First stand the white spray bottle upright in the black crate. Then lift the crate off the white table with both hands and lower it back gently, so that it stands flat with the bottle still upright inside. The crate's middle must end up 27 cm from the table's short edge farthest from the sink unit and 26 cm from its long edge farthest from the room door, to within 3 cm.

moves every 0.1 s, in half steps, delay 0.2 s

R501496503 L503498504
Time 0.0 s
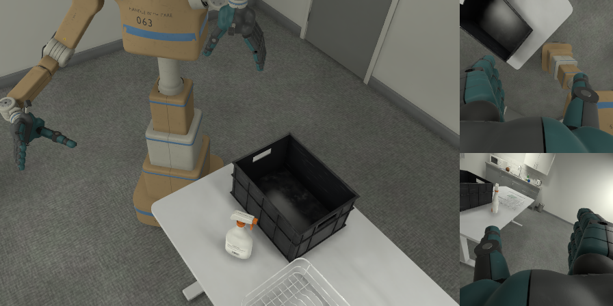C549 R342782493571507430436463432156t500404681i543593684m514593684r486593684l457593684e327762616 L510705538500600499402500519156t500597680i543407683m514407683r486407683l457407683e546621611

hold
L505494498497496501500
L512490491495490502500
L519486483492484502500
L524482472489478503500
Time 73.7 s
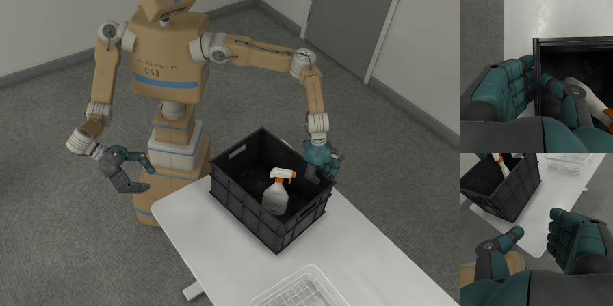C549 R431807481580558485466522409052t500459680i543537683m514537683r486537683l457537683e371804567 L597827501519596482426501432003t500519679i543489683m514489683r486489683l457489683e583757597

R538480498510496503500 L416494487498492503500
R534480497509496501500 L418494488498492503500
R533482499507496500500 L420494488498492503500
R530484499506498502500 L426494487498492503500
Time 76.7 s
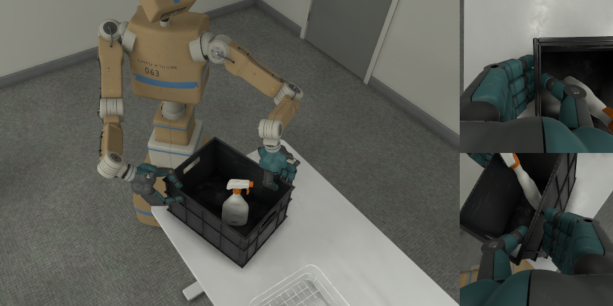C549 R455824477579561502473537411027t500472680i543525683m514525683r486525683l457525683e387791559 L558827494520597484435501424003t500519679i543489683m514489683r486489683l457489683e571786580

R498498506t500504500i500496500m500496500r500496500l500496500
Rt500499500i500496500m500496500r500496500l500496500
Ri500496500m500496500r500496500l500496500
Ri500496500m500496500r500496500l500501500
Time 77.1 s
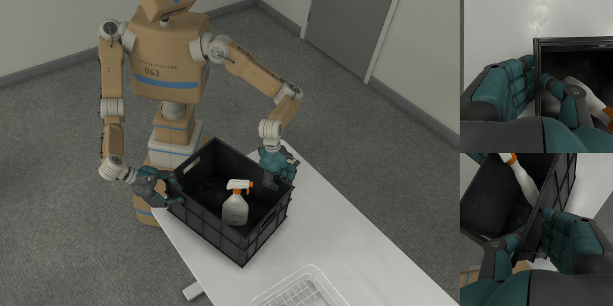C549 R456826477579562502473537411019t500475680i543520683m514520683r486520683l457520683e388791559 L557827494520597484435501424003t500519679i543489683m514489683r486489683l457489683e571786580

Ri500496500m500496500r500496500
Ri500496500m500496500r500496500
Ri500496500m500496500r500496500l500503500
R498494506500500500500i500495500m500495500r500495500
Ri500499500
Rm500495500r500495500
Ri500501500m500495500r500495500
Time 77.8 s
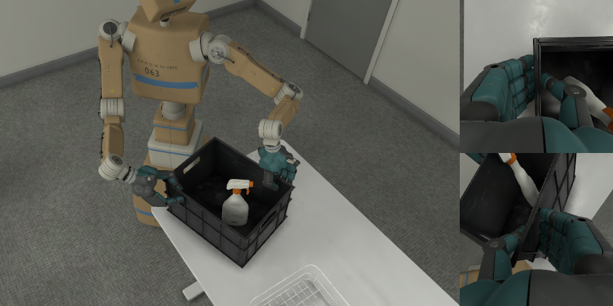C549 R455826477578562501472537411018t500473680i543517684m514517684r486517684l457517684e388791559 L557827494520597484435501424003t500519679i543489683m514489683r486489683l457489683e571786580

hold
Rm500494500r500494500
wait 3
Rt500507497i500496498m500496498r500496498l500496498
Rt500516494i500492497m500492497r500492497l500492497
Rt500523491i500489496m500489496r500489496l500489496
R499496509
R499494509 L496492502
R499490509 L497486500
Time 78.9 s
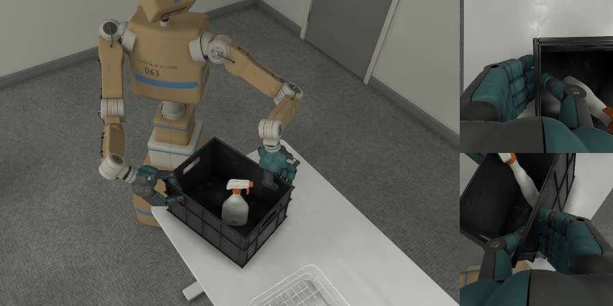C549 R455826477578563500471535411009t500477679i543512682m514512682r486512682l457512682e388792559 L557827494520597484435501424003t500519679i543489683m514489683r486489683l457489683e571786580

R500484507 L497480500
R500476510 L499472502
R500464510 L498464503
R501458513 L499458504
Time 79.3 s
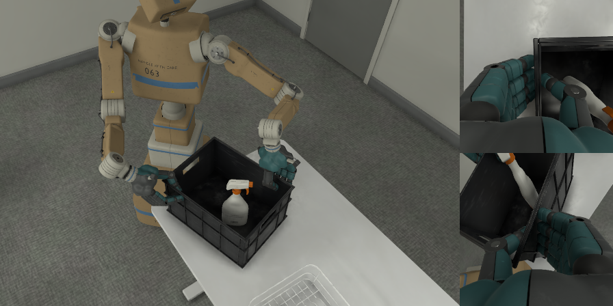C549 R455825476578563499470536411008t500478679i543512682m514512682r486512682l457512682e388793560 L557826493520597484435501424004t500519679i543489683m514489683r486489683l457489683e571784580

R499452512 L499454502
R499446509 L500444500
R501442506501496496500 L501440496497500500500
R505440503 L506440487
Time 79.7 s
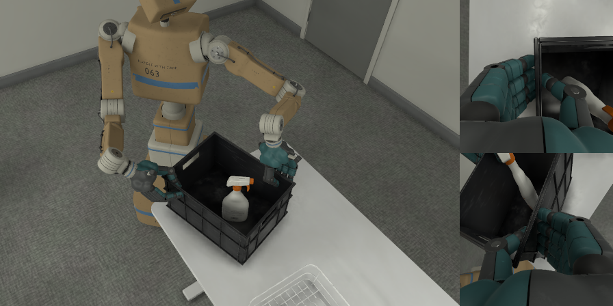C549 R455817477577563499469536412008t500479679i543512683m514512682r486512682l457512683e387791559 L557818493519597484435501424004t500519680i543489683m514489683r486489683l457489683e572779579

R507446500501498496500 L511444478497502500500
R512454496501500496500 L514450470496504499500
R513464495501500496500 L516460467496504499500
R512472496501500496500 L515470469496504499500
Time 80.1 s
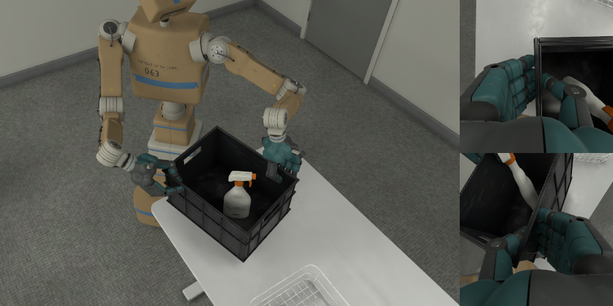C549 R457807475577563497467537413008t500479679i543512683m514512683r486512683l457512683e388786556 L560808489518597484433500426004t500519680i543489683m514489683r486489683l457489683e570776573

R508478499498500496500 L511476474497504498500
R506482502498498496500 L508478481
R502486504 L504482491496500499500
R499490509501496496500 L501486498
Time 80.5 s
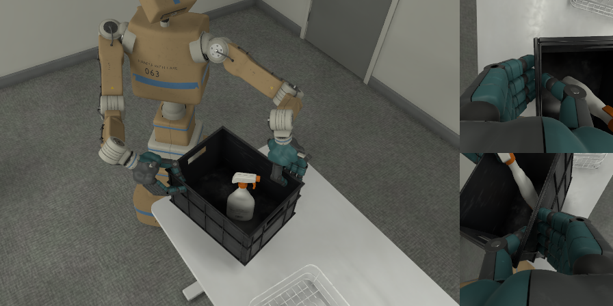C549 R460804472577563494464536414008t500479679i543512683m514512683r486512683l457512683e389783555 L563805482518597484430501428004t500519680i543489683m514490683r486490683l457489683e567776568

hold
hold
hold
R497498510 L498498503
R497506510 L498506503
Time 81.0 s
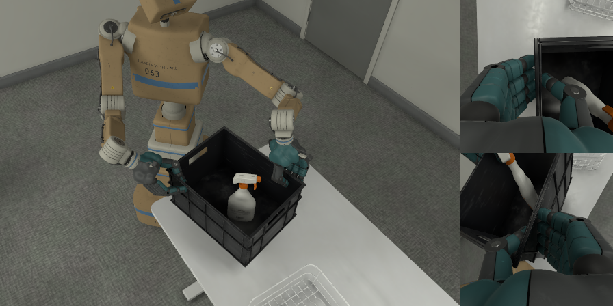C549 R460803472577563494464536414008t500479679i543512683m514512683r486512683l457512683e390783555 L563805481518597483430501429004t500519680i543489683m514490683r486490683l457489683e566776567

R496516512 L498514503
R496522512 L498518503
R496526512 L498522506
R496526512 L498524506
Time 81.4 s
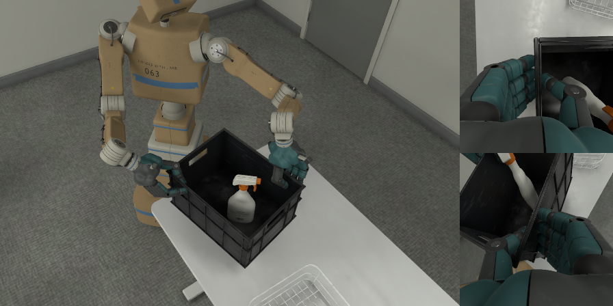C549 R460807472577563494464536414008t500479679i543512683m514512683r486512683l457512683e390785556 L563809481518597483430501429004t500519680i543489683m514490683r486490683l457489683e566778568

R496524512 L498520503
R496522512 L498518503
R496520512 L498516503
R496518512 L498516503
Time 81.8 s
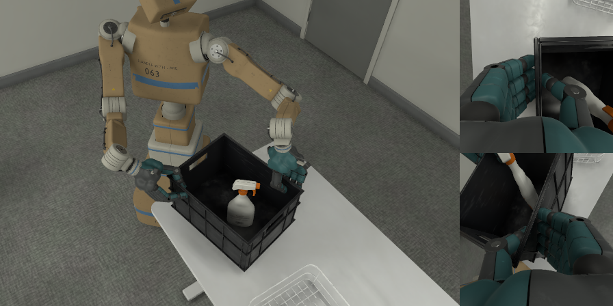C549 R460815472577563494464536414008t500479679i543512683m514512683r486512683l457512683e390788557 L563816481518597483430501429004t500519680i543489683m514490683r486490683l457489683e566782570

R496516512 L497514505
R496514512 L497512505
R496510512 L498508503
R498508513 L498506503
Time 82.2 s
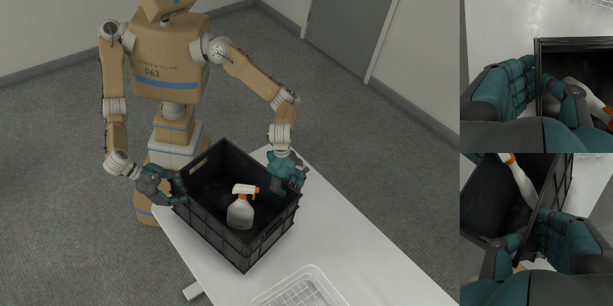C549 R460820472577563494464536414008t500479679i543512683m514512683r486512683l457512683e390789558 L563822481518597483430501429004t500519680i543489683m514490683r486490683l457489683e566785571

R498508513 L499506504
R498506513 L499504504t500480491l500512495
R497502515 L498502503
R495504514 L498502503
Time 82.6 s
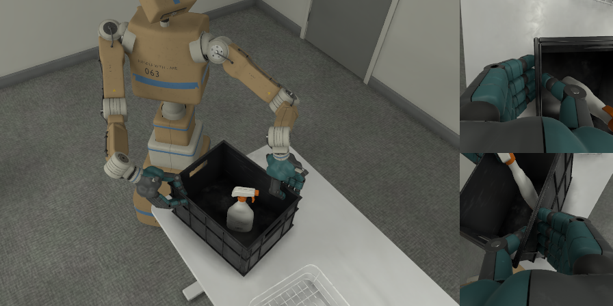C549 R460824472578563494464536414008t500479679i543512683m514512682r486512682l457512683e391790558 L563826481518597483430501429004t500519680i543489683m514490683r486490683l457489683e565787572

R496502512 L498500503
R498500513 L498498503
R496502512
R496502512
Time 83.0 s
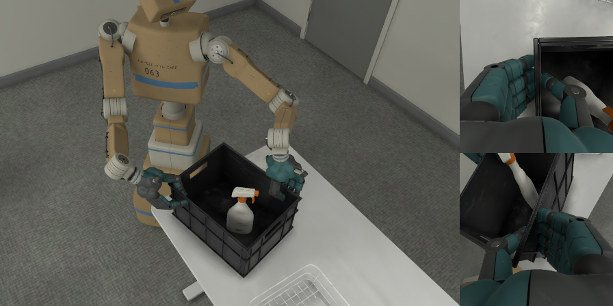C549 R460825472578563493464535413008t500478679i543512682m514512682r486512682l457512682e391790559 L563827482519597482430500429003t500519680i543490683m514490683r486490683l457489683e565788572

hold
hold
L498490503500500500500
hold
L498492503
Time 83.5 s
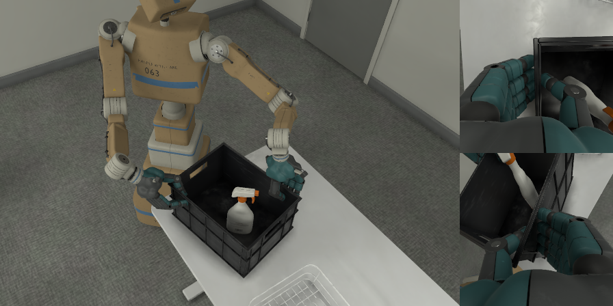C549 R460825472577563493464534413008t500478679i543512682m514512682r486512682l457512682e391789558 L563827482519597482430500429003t500519680i543490683m514490683r486490683l457489683e565788572

hold
L497490505500500500500
hold
L498490503
hold
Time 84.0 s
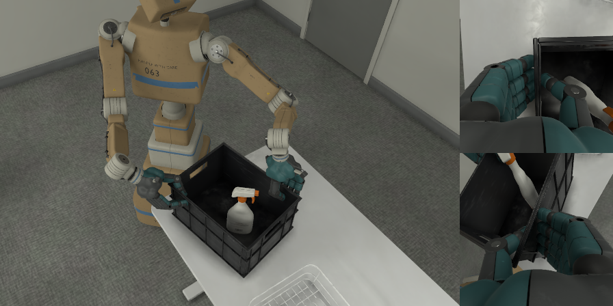C549 R460825472578563493464534413008t500478679i543512682m514512682r486512682l457512682e391790558 L563827482519597483430501429003t500519680i543490683m514490683r486490683l457490683e564788572

R498504513t500513494i500495498m500495498r500495498l500495498 L498496503t500486494i500507497m500506497r500506497l500508496
R498502513t500504499i500499500m500499500r500499500l500499500 Lt500496498i500502499m500502499r500502499l500502499
R498500513t500499500i500501500m500501500r500501500l500501500 Lt500501500i500499500m500499500r500499500l500499500
Rt500499500i500502500m500502500r500502500l500502500 Lt500501500i500499500m500499500r500499500l500499500
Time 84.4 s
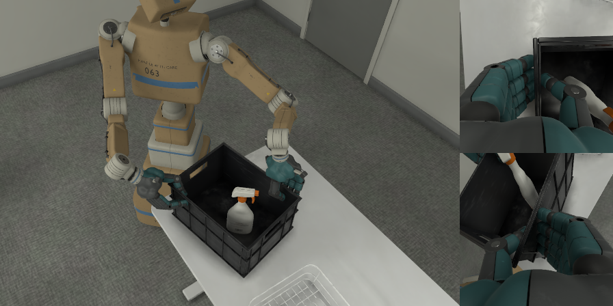C549 R460826472578563493465535413009t500477679i543512682m514512682r486512682l457512682e391789558 L563827482519597483430501429004t500520680i543489683m514489683r486489683l457489683e564788572

Rt500499500i500502500m500502500r500502500l500503500 Lt500502500i500498500m500498500r500498500l500498500
R499500512t500498500i500503500m500503500r500503500l500503500 Lt500502500i500498500m500498500r500498500l500498500
R497498510t500493499i500510500m500509500r500509500l500510500 L499494504t500507500i500492500m500492500r500492500l500492500
R496488509t500485500i500512500m500516501r500516501l500512500 L500486503499500502500t500512500i500490499m500486500r500486500l500490499
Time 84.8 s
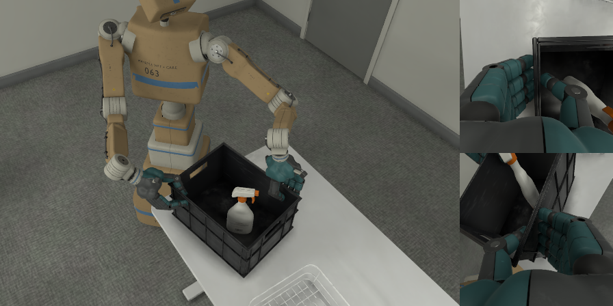C549 R460825472578562495466536413013t500475680i543515682m514515682r486515682l457515682e391788558 L563827481519597483430501429009t500522680i543486684m514486684r486486684l457486684e564788572

R493476510t500482501i500522501m500518501r500518501l500522501 L499476504499498502500t500517501i500484500m500485500r500485500l500483500
R491462509t500480501i500520501m500519501r500519501l500522501 L497462505t500520500i500483500m500483500r500483500l500483500
R488454506t500486500i500516500m500515500r500515500 L495448507t500519500i500482500m500482500r500482500l500482500
R487442505t500493500i500509500m500509500r500509500l500509500 L494434508t500512500i500486500m500486500r500486500l500486500
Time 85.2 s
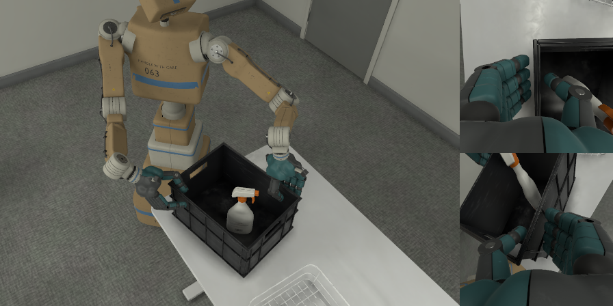C549 R460821473578562496466537413048t500460680i543534683m514534683r486534683l457534683e390788558 L563823481518597482431500428039t500535680i543470684m514470684r486470684l457470684e565786571

R485432507 L495428511t500506500i500492500m500492500r500492500l500492500
R487424508 L489432522t500502500
R485424511 L484442533
R480434525 L481460541
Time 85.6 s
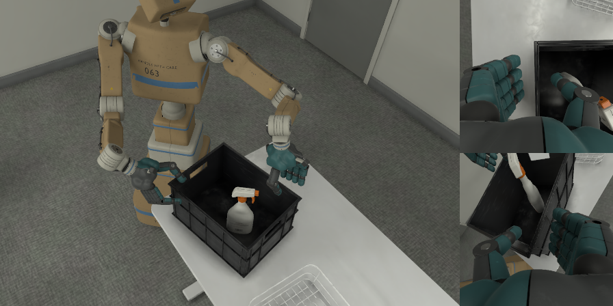C549 R457808473578562495466537414063t500454680i543543683m514543683r486543683l457543683e388785556 L561809484518597482431500428062t500546680i543458684m514458684r486458684l457458684e568778570

R477450535 L483474542
R480468539 L485482536
R483478537 L490488525
R486488530 L495494514
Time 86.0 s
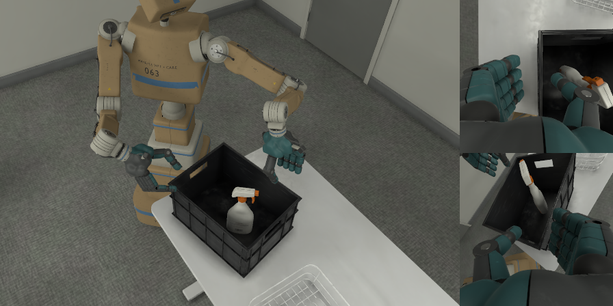C549 R453797479578562495465536413063t500454680i543543683m514543683r486543683l457543683e385789557 L558803491519596482431500428063t500546680i543457684m514457684r486457684l457457684e573771575

R489492522
hold
hold
hold
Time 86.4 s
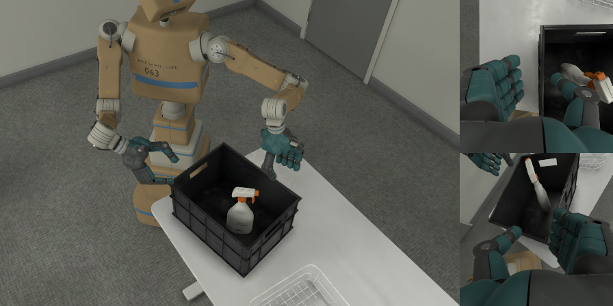C549 R451795483578562495466537414063t500454680i543543683m514543683r486543683l457543683e383792559 L557802492519597482431500428063t500546680i543457684m514457684r486457684l457457684e573770576

R497496505
hold
hold
L502496504
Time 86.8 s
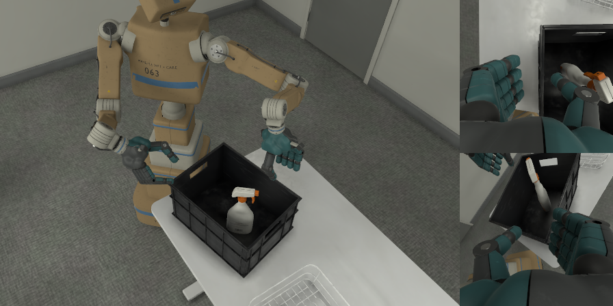C549 R450795483578562496466537413063t500454680i543543683m514543683r486543683l457543683e383792559 L557802492518597482431500428063t500546680i543457684m514457684r486457684l457457684e573770576

hold
hold
hold
hold
hold
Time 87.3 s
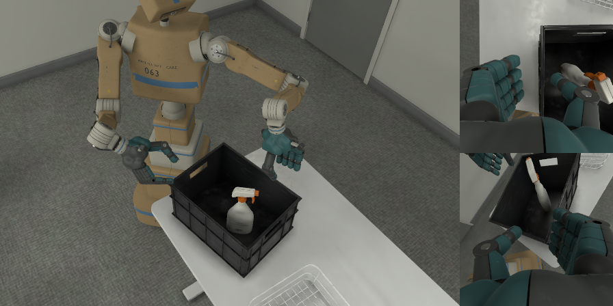C549 R450795483578562496466537413063t500454680i543543683m514543683r486543683l457543683e383792559 L557803492518597482431500428063t500546680i543457684m514457684r486457684l457457684e573770576

hold
hold
hold
hold
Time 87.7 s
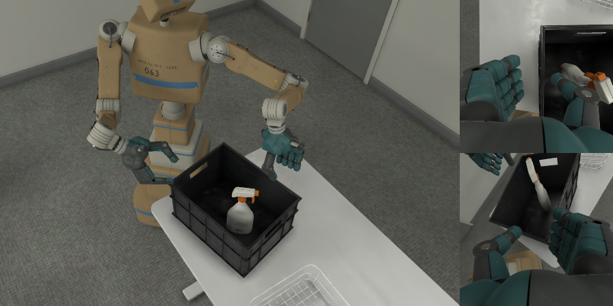C549 R450795483578562496466537413063t500454680i543543683m514543683r486543683l457543683e383792559 L557803492518597482431500428063t500546680i543457684m514457684r486457684l457457684e573770576

hold
hold
hold
hold
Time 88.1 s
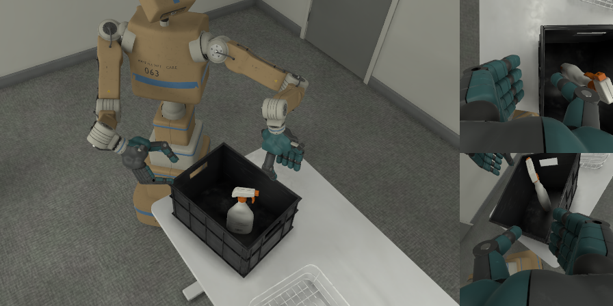C549 R450795483578562496466537413063t500454680i543543683m514543683r486543683l457543683e383792559 L557803492518597482431500428063t500546680i543457684m514457684r486457684l457457684e573770576

done
